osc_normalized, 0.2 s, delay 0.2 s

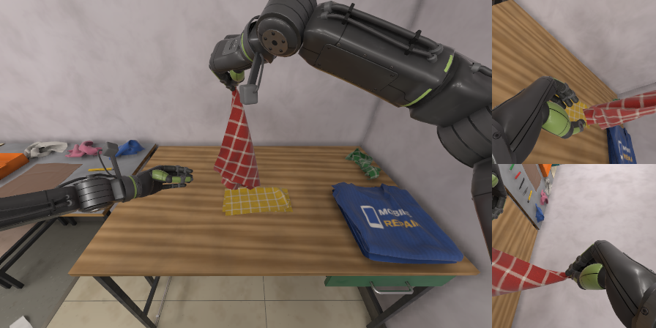R 596 32 1291, 74 -10 -67, 30 93 20, 0, tips 11 50 122, 22 49 125, 2 55 129, -12 47 122, -28 49 109. L 547 176 1044, 21 -95 -22, -91 -27 32, 34, tips 15 -22 124, 21 -71 125, 4 -71 125, -12 -72 122, -28 -74 109. Base. Head 0 36. Camera 111 2 1406, 81 0 -59, 0 -100 0

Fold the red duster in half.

[0.000, 0.000, 0.000, 0.000, 0.000, 0.000, 1.00, 0.000, 0.000, 0.000, 0.000, 0.000, 0.000, 0.000, 0.000, 0.000, 0.000, 0.000, 0.000, 0.000, 0.000, 0.000, 0.046, -0.026, -0.005, -0.062, -0.097, -0.152, 0.28, 0.000, 0.000, 0.000, 0.000, 0.000, 0.000, 0.000, 0.000, 0.000, 0.000, 0.000, 0.000, 0.000, 0.000, 0.000, 0.000, 0.000, 0.000, 0.000, 0.000]
